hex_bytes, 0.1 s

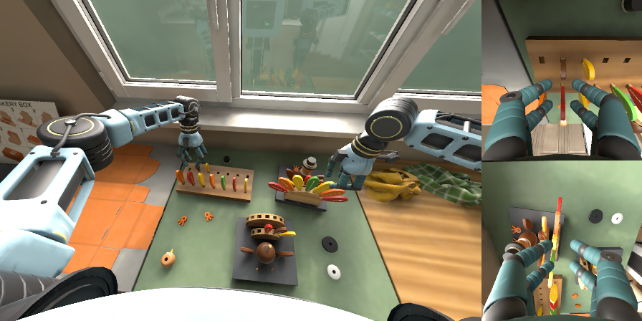R 291 414 256, 0 100 0, -9 0 -100, 24, tips 19 -20 131, 19 20 131, -19 20 131, -19 -20 131. L -197 521 411, -5 94 -34, 99 0 -15, 28, tips 19 22 131, 19 -22 131, -19 -22 131, -19 22 131. Base. Camera 633, 0 78 63, 100 0 0

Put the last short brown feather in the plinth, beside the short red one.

800800800800800800C8B8008008008008008008008008008008008008208108747FE80C7F1D3E8007E18008008198008008278008007DF800800800800
